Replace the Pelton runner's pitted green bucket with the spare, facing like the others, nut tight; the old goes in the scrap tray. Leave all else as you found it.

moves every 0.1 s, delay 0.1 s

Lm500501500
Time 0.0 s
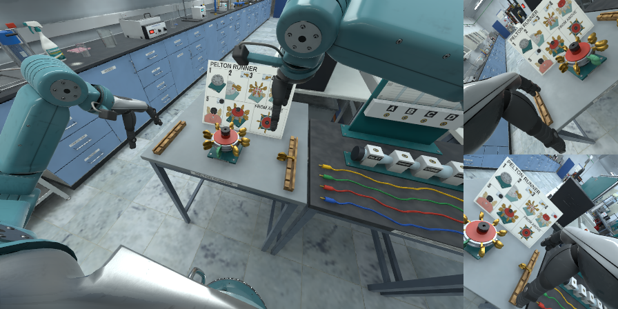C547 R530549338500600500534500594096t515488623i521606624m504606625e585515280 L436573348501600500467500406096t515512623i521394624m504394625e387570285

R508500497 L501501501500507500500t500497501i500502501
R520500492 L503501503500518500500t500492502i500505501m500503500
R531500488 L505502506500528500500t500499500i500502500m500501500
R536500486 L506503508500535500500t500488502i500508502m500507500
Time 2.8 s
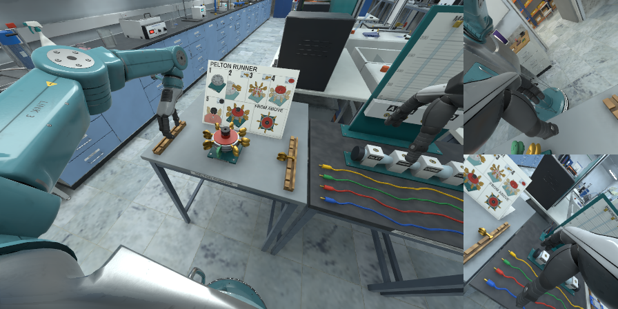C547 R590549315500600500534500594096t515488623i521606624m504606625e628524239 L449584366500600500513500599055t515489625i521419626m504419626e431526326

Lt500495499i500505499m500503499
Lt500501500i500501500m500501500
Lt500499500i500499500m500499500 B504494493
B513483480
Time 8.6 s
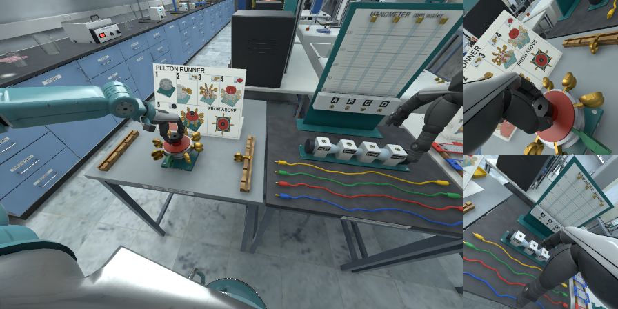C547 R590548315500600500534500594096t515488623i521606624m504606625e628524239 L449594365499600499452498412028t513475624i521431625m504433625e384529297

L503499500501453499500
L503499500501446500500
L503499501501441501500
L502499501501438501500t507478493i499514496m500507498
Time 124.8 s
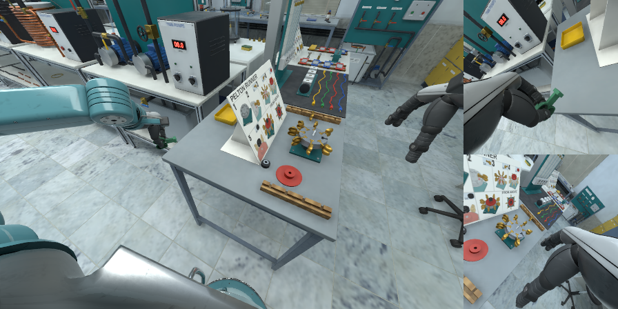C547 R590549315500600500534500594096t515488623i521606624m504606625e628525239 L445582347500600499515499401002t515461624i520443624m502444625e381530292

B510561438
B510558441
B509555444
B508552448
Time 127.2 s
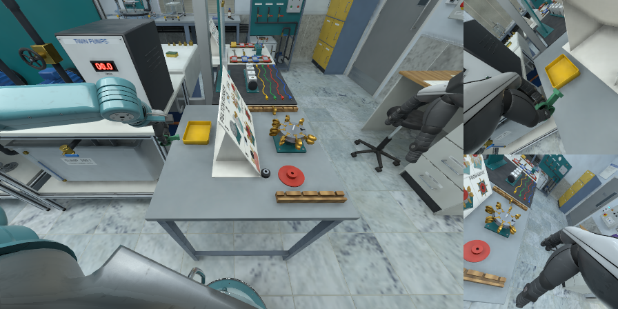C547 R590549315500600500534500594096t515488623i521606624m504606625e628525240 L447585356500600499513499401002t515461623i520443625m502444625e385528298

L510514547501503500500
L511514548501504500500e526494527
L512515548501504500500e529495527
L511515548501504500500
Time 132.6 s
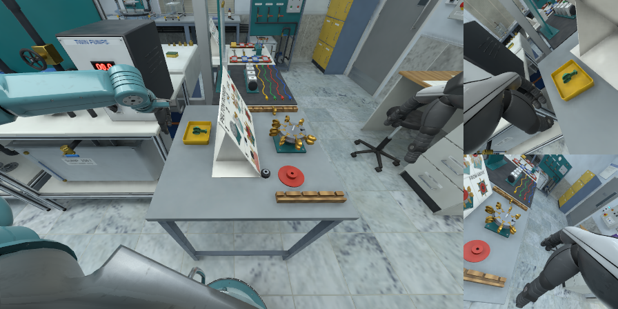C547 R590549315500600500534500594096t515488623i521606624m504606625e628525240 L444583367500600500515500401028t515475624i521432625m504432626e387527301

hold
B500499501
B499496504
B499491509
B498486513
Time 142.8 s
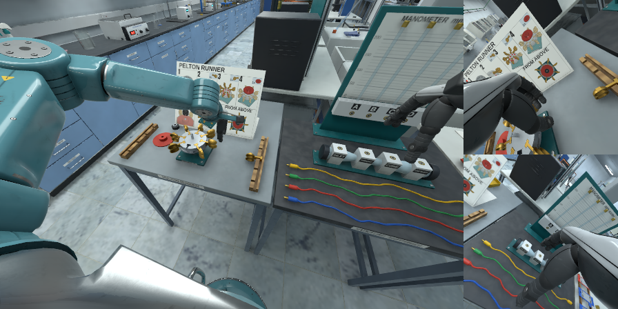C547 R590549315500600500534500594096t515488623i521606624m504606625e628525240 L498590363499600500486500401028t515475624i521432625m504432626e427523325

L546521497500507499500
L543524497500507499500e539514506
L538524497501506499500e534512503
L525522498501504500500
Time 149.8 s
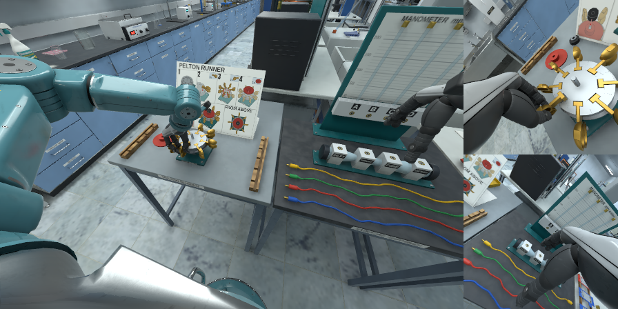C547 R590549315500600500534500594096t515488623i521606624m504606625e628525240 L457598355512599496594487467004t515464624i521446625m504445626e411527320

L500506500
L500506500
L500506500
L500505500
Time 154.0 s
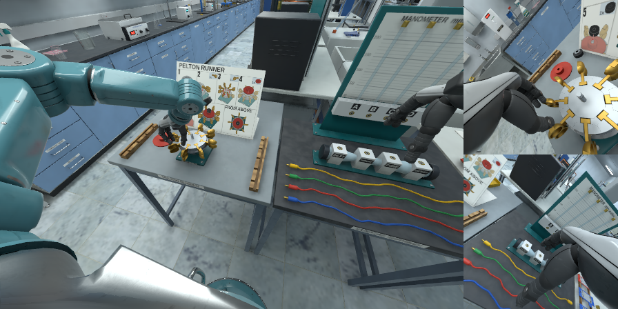C547 R590549315500600500534500594096t515488623i521606624m504606625e628525240 L452592361500600500591500459032t515477624i521429625m504429625e412524320

L480500524500519500500e480497488
L480500524500519500500t500504500i500497500m500497500
L480500523501519500500t500503500
L479501523501519500500t500504500i500497500m500497500
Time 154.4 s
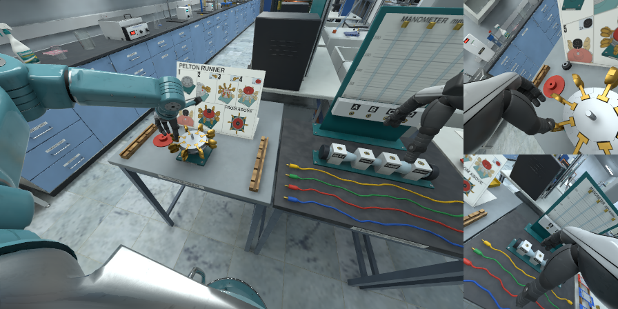C547 R590550315500600500534500594096t515488623i521606624m504606625e628525240 L443593371500600499577500436039t515480624i521426625m504426625e404524315

L480500523500519499500
L480501524500519499500t500503500i500497500m500497500
L480504523501519500500
L480510523501519500500t500502500i500498500m500498500
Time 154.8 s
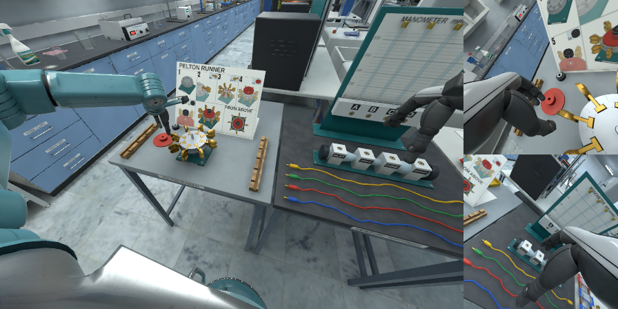C547 R591550315500600500534500594096t515488623i521606624m504606625e628525240 L435593381500600499556499417045t515483624i521423625m504423625e397526311

L480516523500519500500
L481525523500519500500
L482534522500518500500
L485536517501514499500e506510506
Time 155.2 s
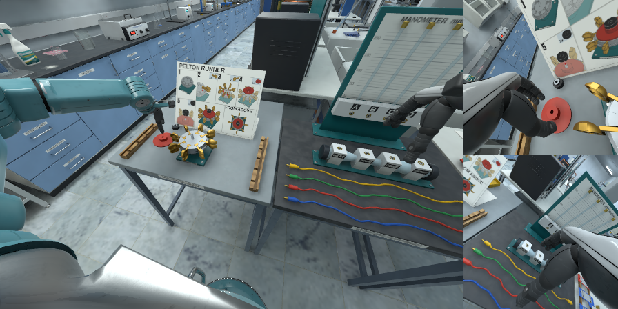C547 R591550315500600500534500594096t515488623i521606624m504606625e628525240 L426601392499600499528500404049t515485624i521421625m504421625e395531309

L490531511501509499500
L496520505501505500500
L498509502
hold
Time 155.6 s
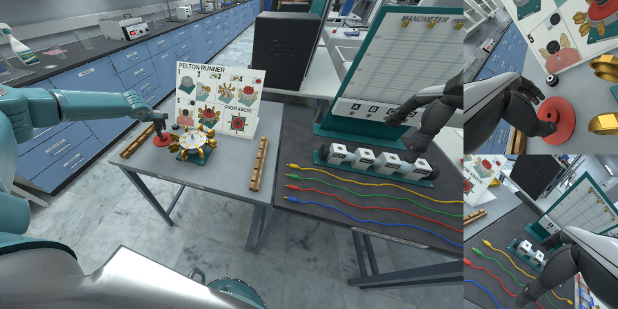C547 R590549315500600500534500594096t515488623i521606624m504606625e628525239 L422612396500600500516500401049t515485624i521421625m504421625e397533311

hold
hold
L499507498t501499500i500501500m500501500
L497513497t501497500i500503500m500503500
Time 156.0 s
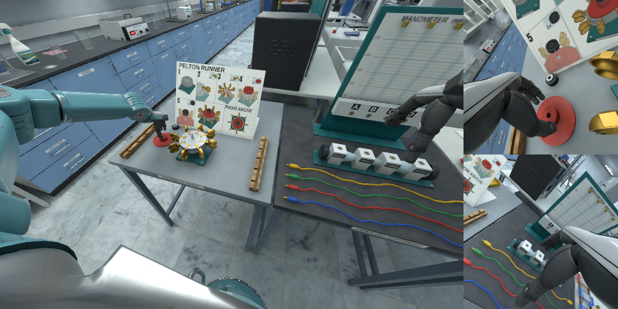C547 R590549315500600500534500594096t515488623i521606624m504606625e628525240 L422612396500600501516501401049t515485624i521421625m504421625e397533311

L497516498t501496500i500502500m501501500
L499514500t501490499i500505500m501503500
L500508500t500498500i500501500m500501500
Lt500493499i500506499m500504499
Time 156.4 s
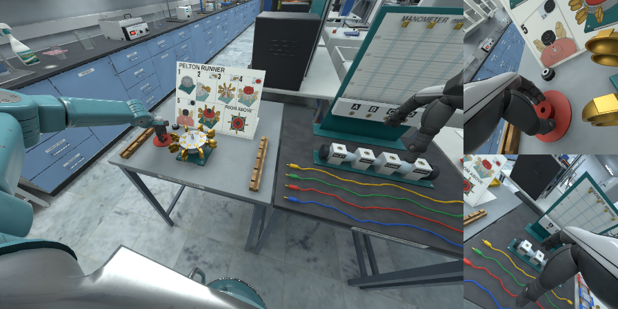C547 R590549315500600500534500594096t515488623i521606624m504606625e628525240 L421618395500600500516500401039t516479624i521425625m504424625e398536312

Lt499504500i500499500m500501500
Lt499500500i500502500m500502500
Lt500498501i500503501m500507501
Lt500494500i500506500m500510500
Lt500496500i500505500m500505500
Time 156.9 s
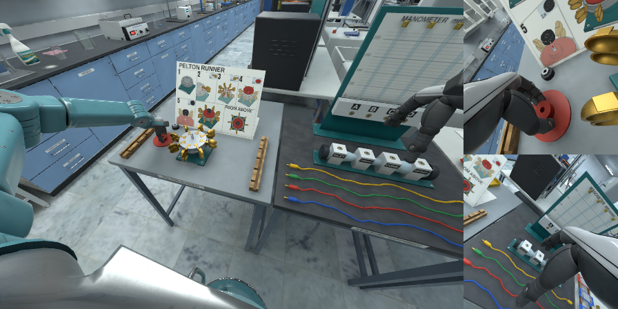C547 R590549315500600500534500594096t515488623i521606624m504606625e628525240 L421618395500600500516500401035t515478624i521428625m504427625e398536312

Lt500499500i500501500m500501500
Lt500492499i500505499m500503499
Lt501485497i500509498m500505498
hold
Lt501485496i500509498m500507498
hold
Li499509498
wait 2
L501488499
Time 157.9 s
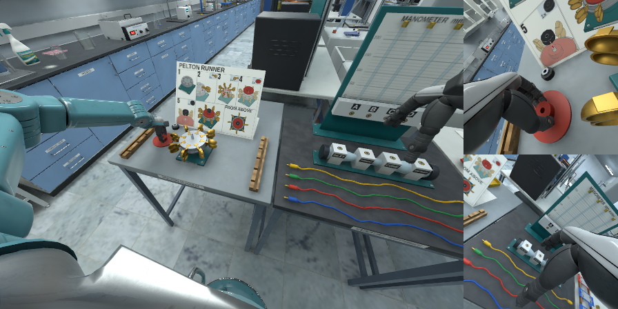C547 R590549315500600500534500594096t515488623i521606624m504606625e628525240 L421618395500600500516500401029t516476624i521432626m504431626e398536312

L503475499
L507460497500499500500t501484496i500510497
L511452494
L517448492499498500500t501482495i500511497m501507497
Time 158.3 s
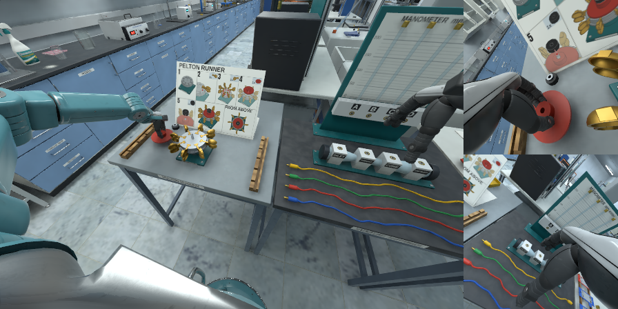C547 R590549315500600500534500594096t515488623i521606624m504606625e628525239 L423606394500600501517501401029t516476624i521432625m504431626e394531308

L523451489499498500500t501480495i499512497m501508497
L534463484500497500500t501479494
L543476479500496500500e507487505
L549489476499495500500
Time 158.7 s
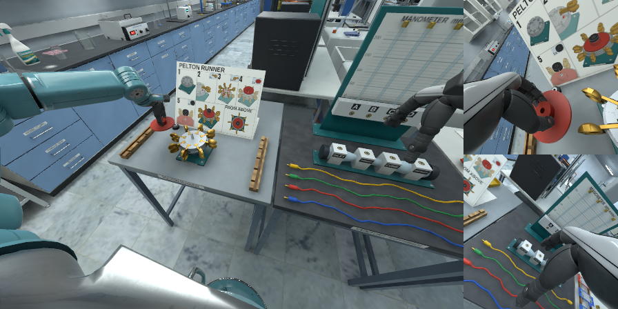C547 R590549315500600500534500594096t515488623i521606624m504606625e628525240 L432590390500600501520501402028t515475624i521432625m504432625e393527307

L551496475499495500500
L550500475500495500500
L547500477500495500500e525492517
L536504482500496500500
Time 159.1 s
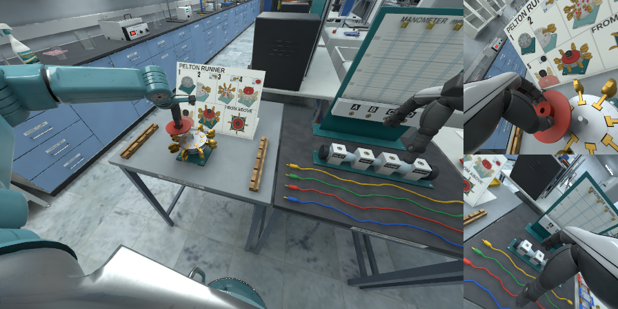C547 R591550315500600500534500594096t515488623i521606624m504606625e628525240 L455588378500600501528501404028t515475624i521432625m504431625e403524315

L523506489
L511505495499499500500
L503502498
hold
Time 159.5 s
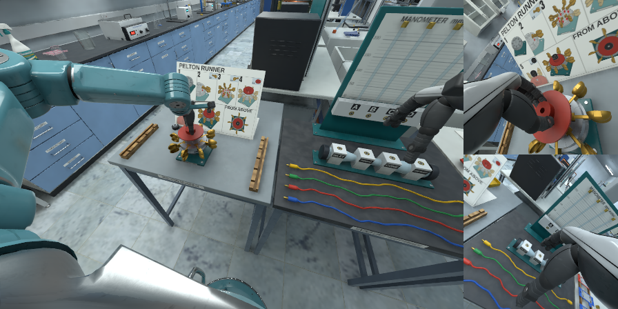C547 R591550315500600500534500594096t515488623i521606624m504606625e628525240 L463589374500600500531500405028t515475624i521432625m504431625e407523317

hold
L500499500
L500500501
L500502501
L500504501
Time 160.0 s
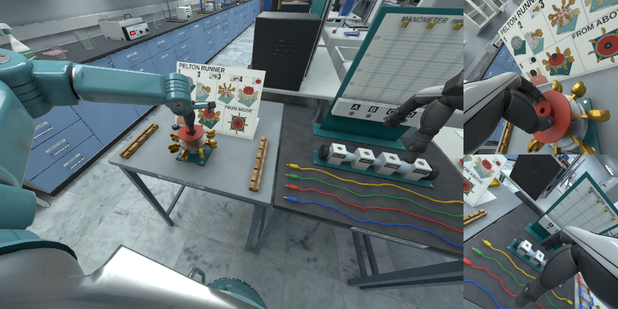C547 R591550315500600500534500594096t515488623i521606624m504606625e628525240 L463590374500600500531500405028t515475624i521432625m504431625e407523317

L500505501
L500505500
L500505500
L500505500
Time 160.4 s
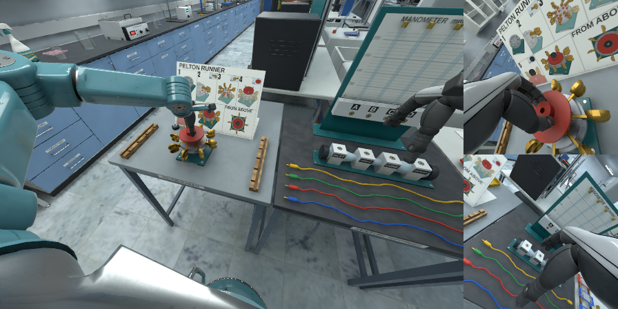C547 R591550315500600500534500594096t515488623i521606624m504606625e628525239 L463592374500600500531500405028t515475624i521432625m504431625e408524318

L500505500
L500504500
L500504500
L500505500
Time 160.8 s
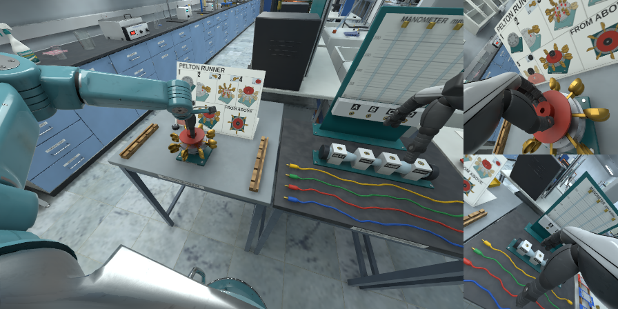C547 R591550315500600500534500594096t515488623i521606624m504606625e628525239 L463594374500600500531500405028t515475624i521432625m504431625e408525318

L500505500
L500505500
L500505499
L500505500
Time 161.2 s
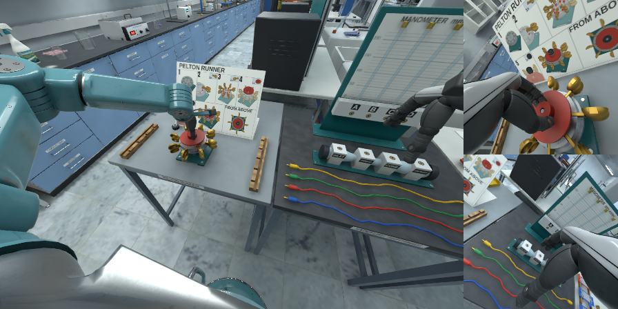C547 R591550315500600500534500594096t515488623i521606624m504606625e628525240 L463596374500600500531500405028t515475624i521432625m504431625e408526318

L500505500
L500503500
hold
L500501500
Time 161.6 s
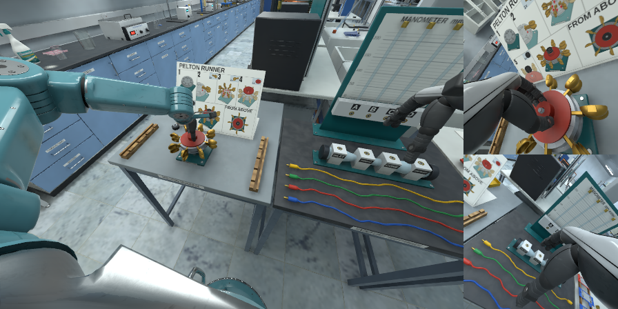C547 R591550315500600500534500594096t515488623i521606624m504606625e628525240 L463598375500600500531500405028t515475624i521432625m504431625e409527318

hold
hold
Lt502484496i499509497m500506498
L500501500t501495499i500503499m500502499
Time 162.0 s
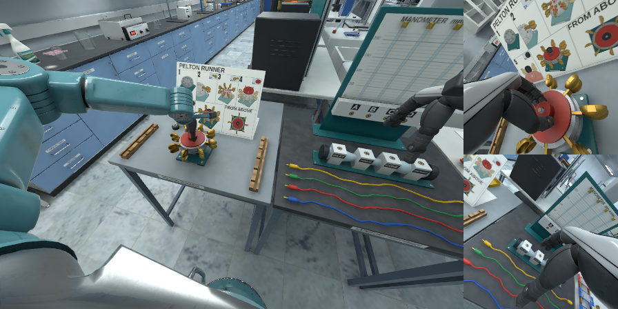C547 R591550315500600500534500594096t515488623i521606624m504606625e628525240 L463598375500600500531500405028t515475624i521432625m504431625e409527319

Lt500501500i500499500m500499500
Lt500501500i500499500m500499500
Lt500501500i500498500m500498500
Lt500502500i500498500m500498500
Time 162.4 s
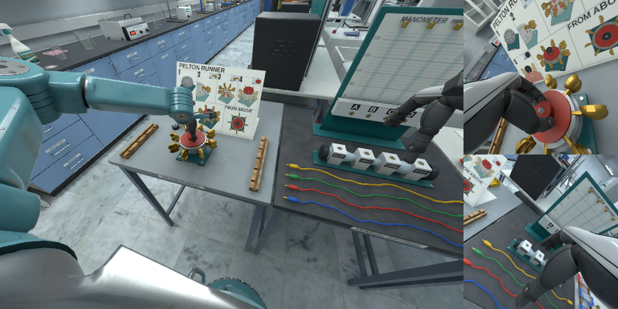C547 R591550315500600500534500594096t515488623i521606624m504606625e628525240 L463598375500600500531500405032t515477624i521431625m504430625e409527319

Lt500505500i500494500m500495500
Lt500505500m500496500
Lt500503500i500495500
Li500498500
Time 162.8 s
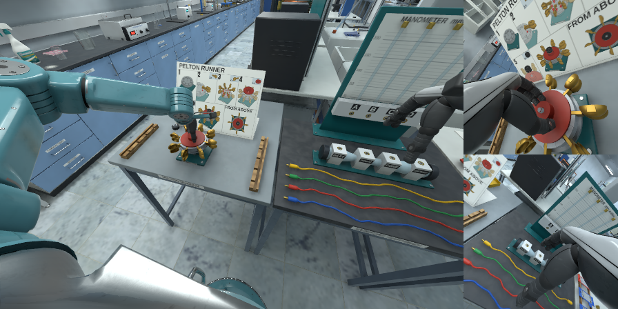C547 R591550315500600500534500594096t515488623i521606624m504606625e628525240 L463598375500600500531500405041t515482624i521425625m504425625e409527319

L500499500t500501500m500499500
L500489500
L499479501500500499500t500502500i500499500m500498500
L491475506502497496500e488491492
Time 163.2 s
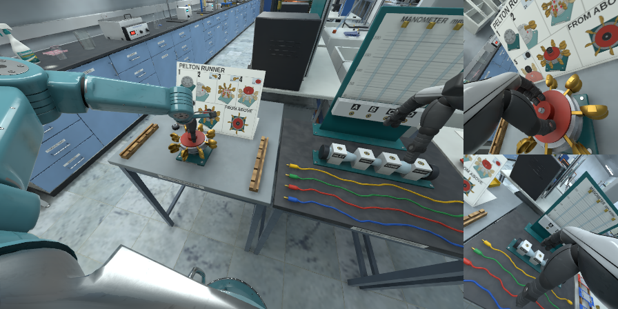C547 R591550315500600500534500594096t515488623i521606624m504606625e628525239 L463596374500600500531500405043t515482624i521424625m504424625e408527318

L481478513503494492500e482493488
L472487519504491489500
L468495523505490487500
L466500524507490486500
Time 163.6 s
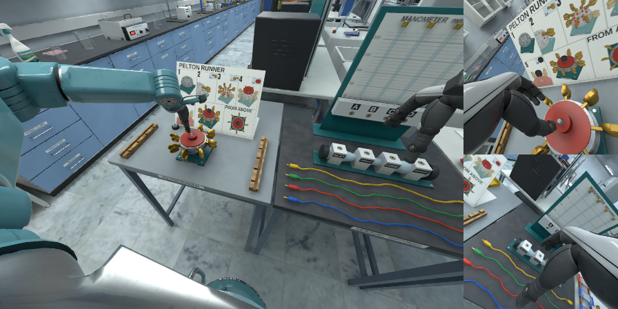C547 R590549315500600500534500594096t515488623i521606624m504606625e628525240 L457588379510599504538500407046t515484624i521423625m504423625e402524314

L466501525508490486500
L466503524508489486500
L467506524508489486500
L469512524509490487500
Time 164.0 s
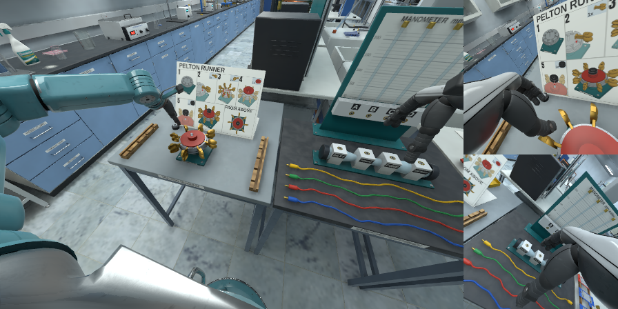C547 R590549315500600500534500594096t515488623i521606624m504606625e628525240 L442588391530594518553500415046t515484624i521423625m504423625e392530306

L471519524510491488500e494509494
L474525523510491488500
L478528522509492489500
L480530521509493490500
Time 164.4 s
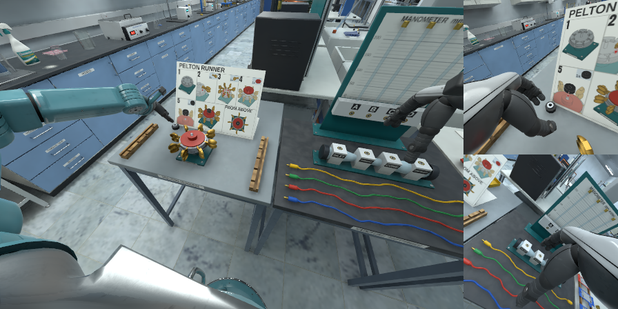C547 R591549315500600500534500594096t515488623i521606624m504606625e628525240 L431596402543583535564500423046t515484624i521423625m504423625e391535306

L481529520509493491500
L484525516508494492500
L488520513507496494500
L493512507504497497500
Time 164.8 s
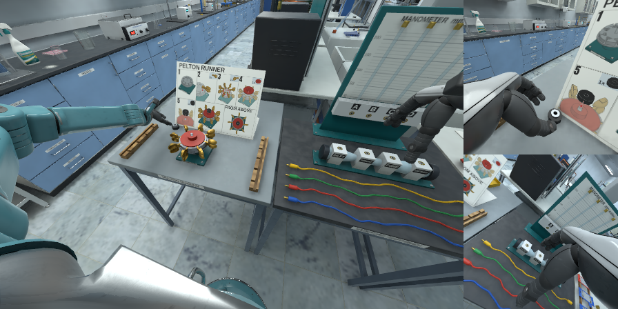C547 R590549315500600500534500594096t515488623i521606624m504606625e628525239 L423606410549573548570500429046t515484624i521423625m504423625e394543308

hold
hold
hold
hold
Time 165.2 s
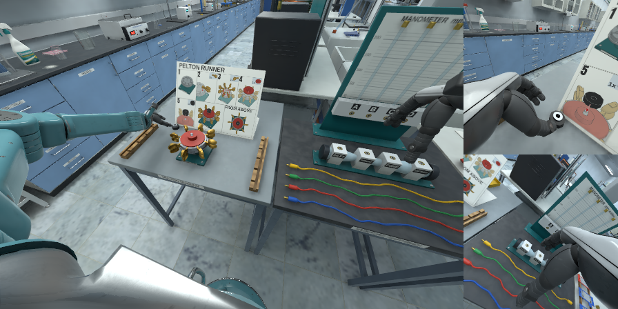C547 R590549315500600500534500594096t515488623i521606624m504606625e628525240 L422608411549571550571500430046t515484624i521423625m504423625e395544308

Lt500501500i500498500
Lt500507501i499491501m500510495
Lt500517501i497481501m501523480
Lt500523499i495477499m502529462
Lt500521498i495482497m502522461
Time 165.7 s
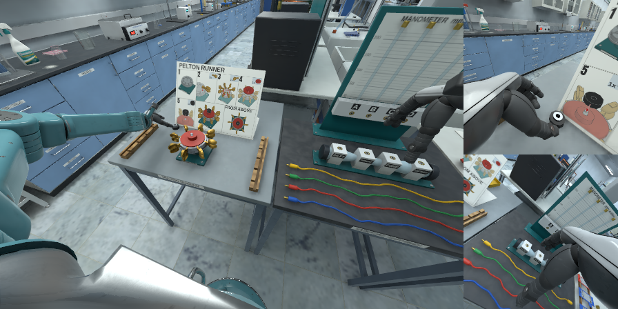C547 R590549315500600500534500594096t515488623i521606624m504606625e628525240 L422608411549571550572500430055t515495626i519408627m505441612e395544308

Lm501510474
Li499497499
Lm500501494
Lm500500496
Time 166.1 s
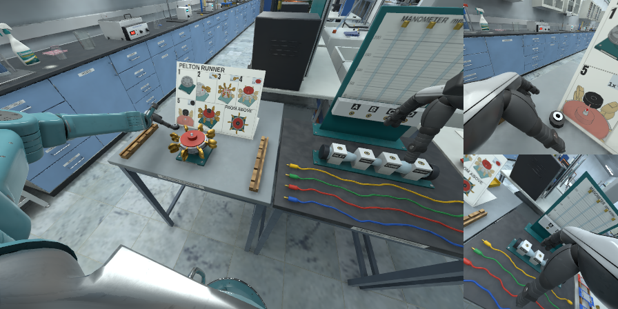C547 R590549315500600500534500594096t515488623i521606624m504606625e628525240 L422608411549571550572500430070t515512623i515396624m506457578e395544308

hold
hold
L501502501t501498501i500502501
L502504502t501495501
L503505503t500494502
